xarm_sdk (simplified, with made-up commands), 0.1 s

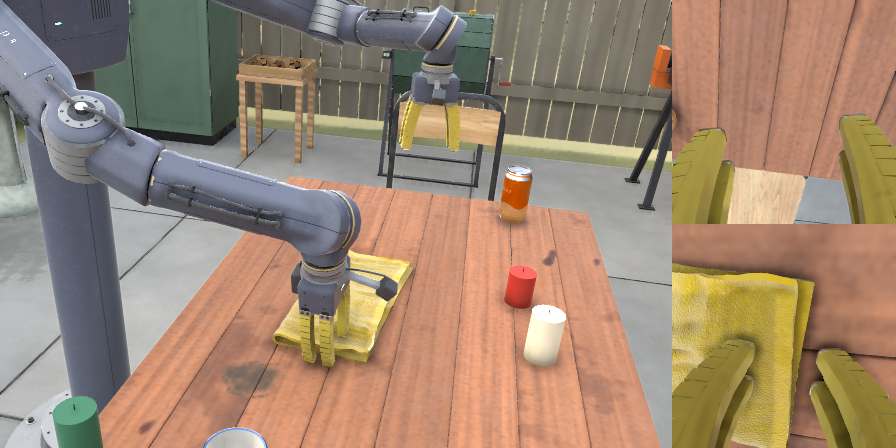R 739 -177 753, -3 18 -98, 16 -97 -18, 46. L 699 350 923, 0 0 -100, -87 -50 0, 81. Camera 1113 -926 1370, -40 81 -44, 89 46 4
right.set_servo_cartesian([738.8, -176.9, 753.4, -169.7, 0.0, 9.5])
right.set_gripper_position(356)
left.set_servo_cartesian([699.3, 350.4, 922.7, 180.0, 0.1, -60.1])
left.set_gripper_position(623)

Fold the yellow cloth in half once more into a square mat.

right.set_servo_cartesian([738.5, -172.7, 749.7, -169.7, 0.0, 9.6])
right.set_gripper_position(49)
left.set_servo_cartesian([699.3, 350.3, 922.7, 180.0, 0.1, -60.1])
left.set_gripper_position(617)
